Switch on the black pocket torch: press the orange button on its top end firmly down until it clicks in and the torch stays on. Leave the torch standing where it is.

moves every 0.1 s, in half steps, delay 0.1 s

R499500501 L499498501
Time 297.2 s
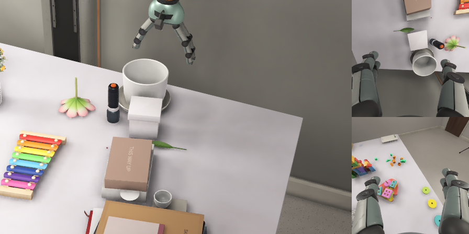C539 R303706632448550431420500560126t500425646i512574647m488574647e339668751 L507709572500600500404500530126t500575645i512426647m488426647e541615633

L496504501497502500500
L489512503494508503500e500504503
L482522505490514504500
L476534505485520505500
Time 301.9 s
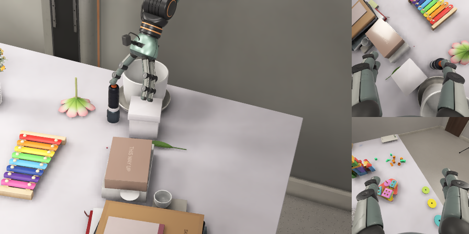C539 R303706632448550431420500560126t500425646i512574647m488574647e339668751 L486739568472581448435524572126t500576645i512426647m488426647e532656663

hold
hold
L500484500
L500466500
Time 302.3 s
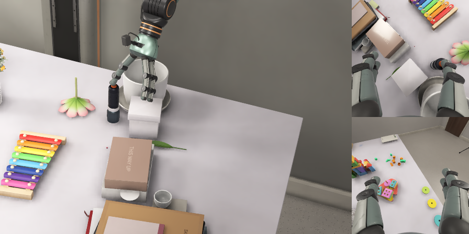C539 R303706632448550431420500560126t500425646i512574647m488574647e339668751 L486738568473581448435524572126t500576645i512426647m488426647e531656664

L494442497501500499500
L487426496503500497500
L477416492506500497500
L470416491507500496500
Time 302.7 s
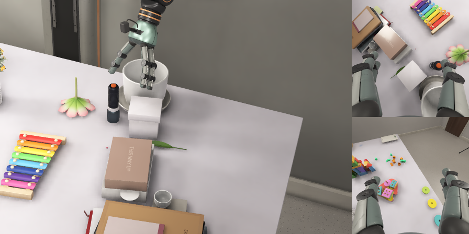C539 R304706632448550431420500560126t500425646i512574647m488574647e339668751 L485726568474582449435524572126t500575645i512426647m488426647e539643657

L463422489510500496500
L462434488510500496500
L469454489507498496500
L479472496504500499500
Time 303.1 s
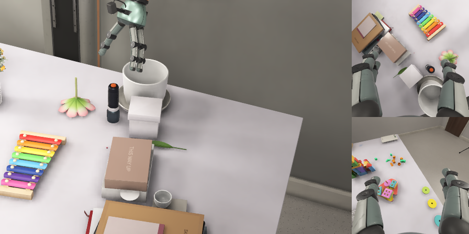C539 R303706632448550431420500560126t500425646i512574647m488574647e339668751 L478712565477586454436522574126t500575645i512426647m488426647e542625642

L489486500
hold
hold
hold
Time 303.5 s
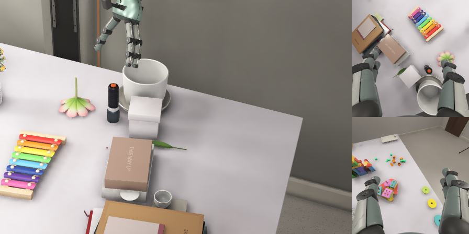C539 R303706632448550431420500560126t500425646i512574647m488574647e339668751 L476709565477586455436521574126t500575645i512426647m488426647e541630643

L499498501
hold
hold
hold
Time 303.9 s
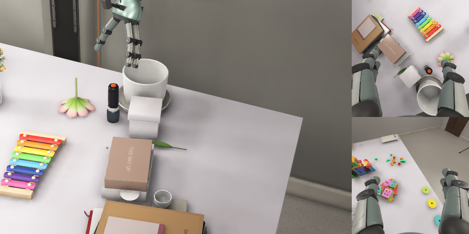C539 R303706632448550431420500560126t500425646i512574647m488574647e339668751 L476709565477586455436521574126t500575645i512426647m488426647e541630643

hold
hold
hold
hold
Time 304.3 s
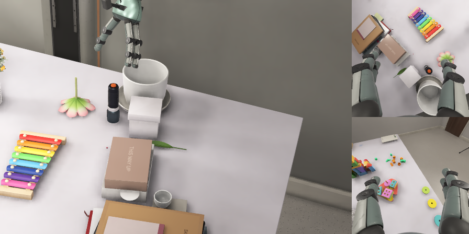C539 R303706632448550431420500560126t500425646i512574647m488574647e339668751 L476709565477586455436521574126t500575645i512426647m488426647e541630643

hold
hold
hold
hold
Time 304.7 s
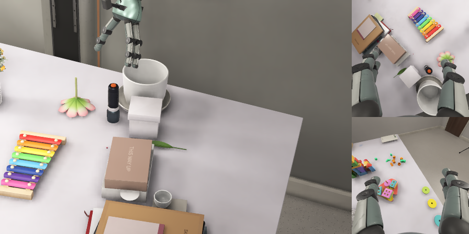C539 R303706632448550431420500560126t500425646i512574647m488574647e339668751 L476709565477586455436521574126t500575645i512426647m488426647e541630643

done
